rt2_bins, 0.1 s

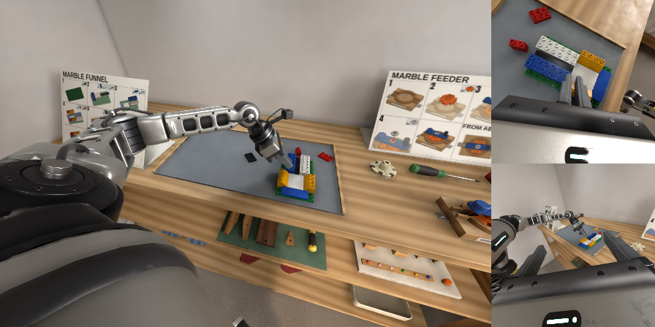R 370 -212 1134, 18 98 -10, 98 -18 1, 110. L 515 257 871, 41 -49 -77, -75 -66 1, 8. Base. Head 43 40. Camera 102 58 1238, 56 52 -64, 68 -74 0

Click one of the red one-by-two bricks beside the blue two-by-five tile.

0 128 128 128 128 128 128 0 139 130 128 129 131 158 221 128 128 128 128 128
